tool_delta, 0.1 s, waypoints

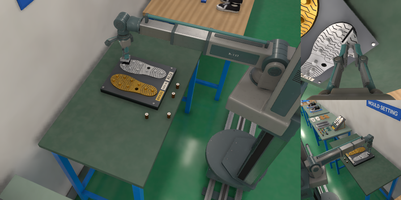R -145 1066 1151, 0 100 0, -43 0 90, 13. Base. Camera 2009, 0 79 61, 100 1 0

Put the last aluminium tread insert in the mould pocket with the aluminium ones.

R500500529500500499487 B500500500
